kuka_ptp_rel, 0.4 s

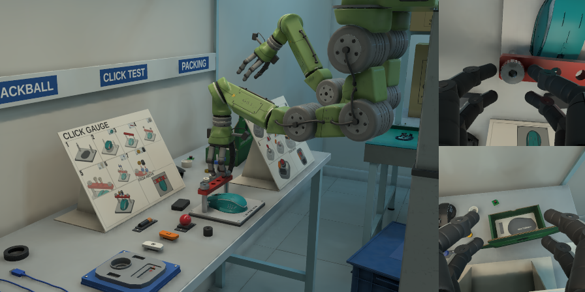R joints 22 -1 77 67 57 -128 126, 603 -352 365, 67 -6 -74, -9 -100 0, 74, tips 18 -45 146, 18 45 147, -18 45 147, -18 -45 147. L joints -16 -12 79 39 50 -134 -21, 503 76 100, 0 -1 -100, -6 100 -1, 35, tips 18 25 147, 18 -25 147, -18 -25 147, -18 25 146. Torso joints 716. Base. Camera -142 1380 562, 43 -86 -25, -89 -45 1

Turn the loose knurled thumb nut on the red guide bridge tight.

R: PTP_REL {A1 -0.01, A2 0.22, A3 0.14, A4 -0.26, A5 0.11, A6 -0.18, A7 0.14}
R: GRIP(74.6)
L: PTP_REL {A1 1.19, A2 -3.96, A3 5.30, A4 -2.49, A5 -1.66, A6 2.16, A7 43.45}
SET_torso({t1 -1.5})
